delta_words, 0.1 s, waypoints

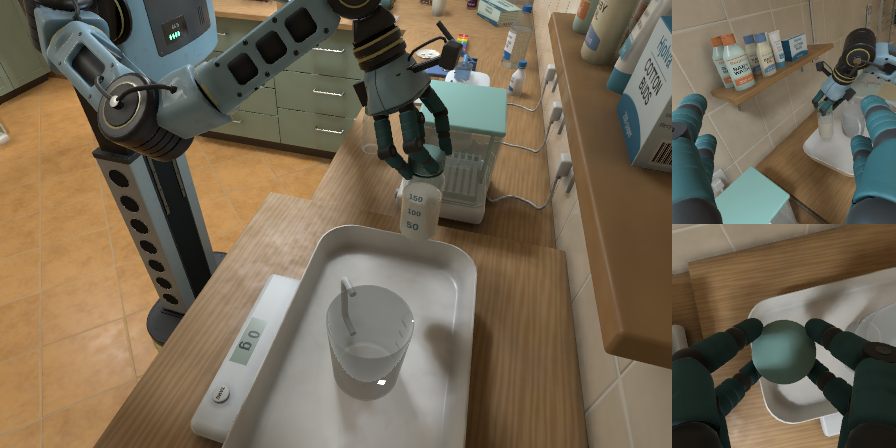R 118 311 469, 45 86 -26, -51 0 -86, 30, tips 19 -23 130, 19 23 131, -19 24 131, -19 -24 130. L 56 96 839, 43 7 -90, -89 22 -40, 112, tips 19 66 131, 19 -66 131, -19 -66 131, -19 66 131. Camera 604, 0 68 74, 100 0 0

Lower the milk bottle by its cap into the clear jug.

R left 30 up 20 near 59 cw 2 close 14t499513496i500479493m500479493r500520493 L right 0 tipaway 0
